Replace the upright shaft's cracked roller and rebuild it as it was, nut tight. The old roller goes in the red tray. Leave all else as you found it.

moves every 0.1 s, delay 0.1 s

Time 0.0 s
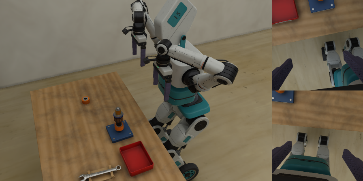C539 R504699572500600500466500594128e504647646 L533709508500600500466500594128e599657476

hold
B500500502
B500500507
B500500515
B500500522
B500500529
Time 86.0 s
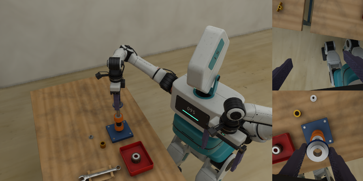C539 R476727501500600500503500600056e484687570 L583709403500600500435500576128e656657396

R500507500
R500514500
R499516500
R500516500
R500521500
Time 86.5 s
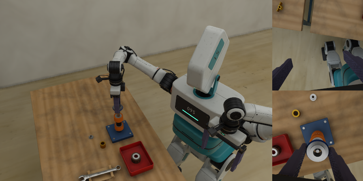C539 R475733501500600500503500600056e483689571 L583709403500600500435500576128e656657396

R500526500
R500524500
R500517500500501500519
R500509500
R500503500
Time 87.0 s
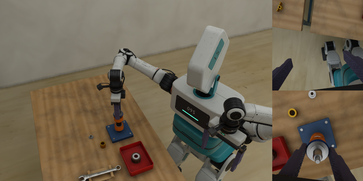C539 R475745501500600500504500600056e483694573 L583709403500600500435500576128e656657396

R500501500
hold
hold
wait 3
R500491500
R500481500e501490497
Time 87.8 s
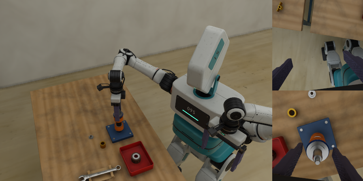C539 R475746501500600500504500600075e483695574 L583709403500600500435500576128e656657396

R501471500e502485496
R500464499
R497461497
R493463492500500500482
R483480480
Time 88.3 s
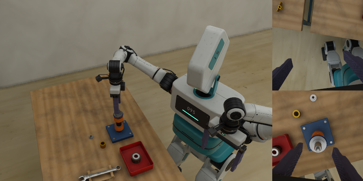C539 R475729500500600500504500600075e483687570 L583709403500600500435500576128e656657396

R474500469
R473519469e491494474
R478532474e492501482
R483540480e492508488
R486545483e492512491
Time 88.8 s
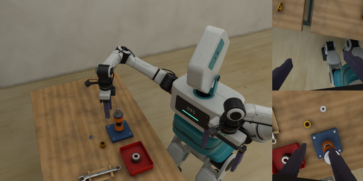C539 R464731486501600501504499600057e479682557 L583709403500600500435500576128e656656396

R487547485e492513491
R488546486
R488543487
R489540488
R492530490
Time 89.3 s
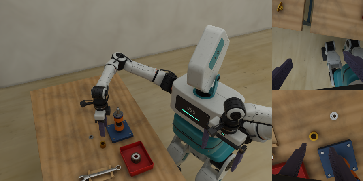C539 R457756478501600500504499600057e475689550 L583709403500600500435500576128e656656396

R495519494
R497508497
hold
R500500500
hold
R500501500
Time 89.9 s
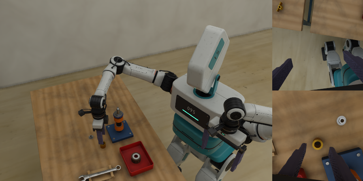C539 R454765475500600500504500600057e473692547 L583709403500600500435500576128e656656396

R500507500
R501515500
R500524500e499504499
R500529500
R500524500
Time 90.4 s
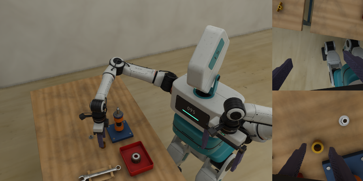C539 R454773475500600500504500600057e473694547 L583710403500600500435500576128e656656396

R500516500500499500466
R500508500
hold
R500501500
hold
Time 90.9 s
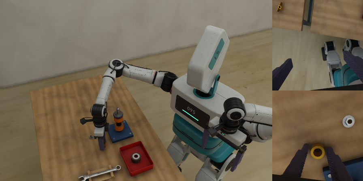C539 R454779475500600500503500600036e472697546 L583709403500600500435500576128e656656396

hold
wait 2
R500490500
R500479500
R501464501
R503453503
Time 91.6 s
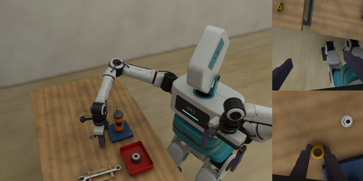C539 R454775475500600500503500600031e472695547 L583709403500600500435500576128e656656396

R507449507
R510450511e508482512
R512451514e509483513
R513451515e509485512
R513452516e509486511
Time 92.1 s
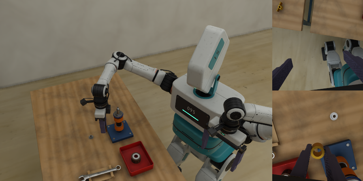C539 R458748479500600500503500600031e476687553 L583710403500600500435500576128e656656396

R514452517
R518457521
R522465526
R526480531
R527495532
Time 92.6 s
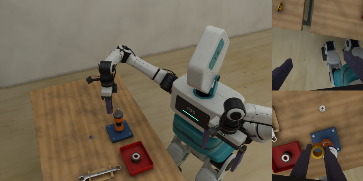C539 R467724491500600500503500600031e481682561 L583709403500600500435500576128e656657396

R519508523
R509514510
R502511502
hold
hold
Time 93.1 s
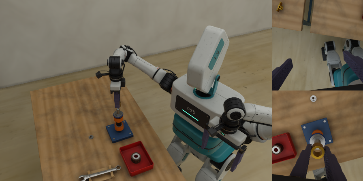C539 R476726501500600500503500600031e483687570 L583709403500600500435500576128e656657396

hold
R500506500e502499503
R500512500
R500514500
R500514500
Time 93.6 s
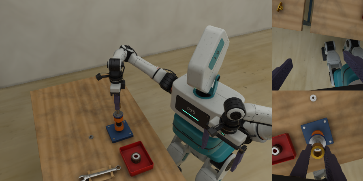C539 R476729501500600500503500600031e484687571 L583709403500600500435500576128e656657396

R500514500
R500515500
R500514500
R501512500500501500519
R500507500
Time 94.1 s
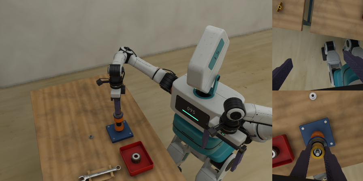C539 R476737501500600500503500600031e483691572 L583709403500600500435500576128e656657396

R500502500
hold
hold
hold
R500500500
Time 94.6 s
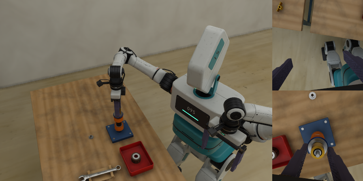C539 R476739501500600500504500600050e483692573 L583709403500600500435500576128e656657396

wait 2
R500492500
R500481500
R499470500
R496465499500500500486
R481474495500503500500e500484489
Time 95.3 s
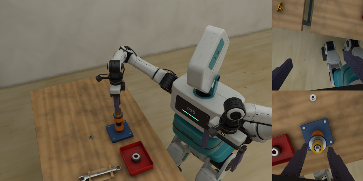C539 R475729501500600500504500600050e483689571 L583709403500600500435500576128e656657396

R465488492500505500500
R459506491500506501500
R460522491500506501500
R466534493500505501500
R472541494500504501500
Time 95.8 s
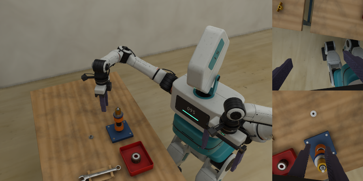C539 R457730496501600500514500599036e481685564 L583709403500600500435500576128e656657396

R475544495500504501500e495511498
R476544495500504501500e495510496
R477543495499503501500e494511494
R477543495499503501500e493512492
R477541495500504501500e493510489
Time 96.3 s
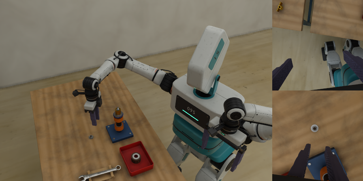C539 R443754493500600500520500598036e477691561 L583709403500600500435500576128e656657396

R479538495500503500500
R485528496499502500500
R490518498499502501500
R495508499
hold
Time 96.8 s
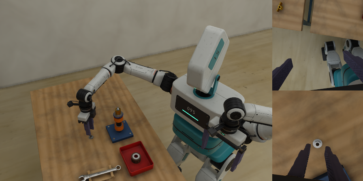C539 R435769491500600500525500597036e474696555 L583709403500600500435500576128e656657396

hold
hold
R500505501500501500500
R501512500
R501518500501502500500
R500520500
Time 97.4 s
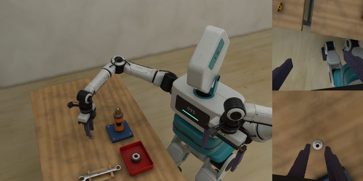C539 R435772491500600500526500597036e474697555 L583709403500600500435500576128e656657396

R500517500
R500511500499500500473
R500506500
hold
R500501499
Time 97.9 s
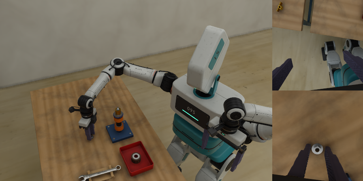C539 R435780491500600500528500596030e473700555 L583709403500600500435500576128e656657396

hold
R500500500
hold
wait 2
R500491500
R500480500
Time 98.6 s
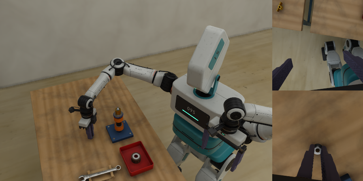C539 R435780491500600500527500596016e473700555 L583709403500600500435500576128e656657396

R502466500500499500500e503487502
R505457501501497500500e504483502
R512453503501490500500
R519454504500483499500
R523455506500480499500
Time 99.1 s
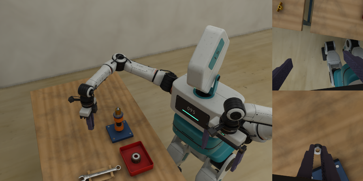C539 R437761492499600500520500598016e475694557 L583709403500600500435500576128e656656396

R525456506501478500500
R527457506501478500500
R527457506500478499500e507487506
R527458506500477499500e507486505
R529460507501475499500
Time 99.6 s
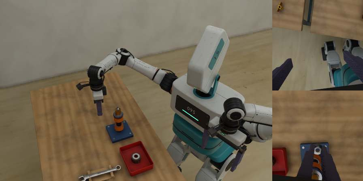C539 R453734495499600499475501597016e479688563 L583710403500600500435500576128e656657396

R535469508501470499500
R540481509500466499500
R538494508500468499500
R532504507500473499500
R519513504500484499500
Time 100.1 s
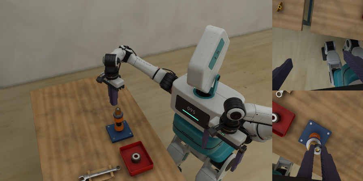C539 R471722500499600500429500571016e482686567 L583709403500600500435500576128e656656396

R507516501500494499500e502505506
R501511500
R500503500500500500500
hold
hold
R500501500
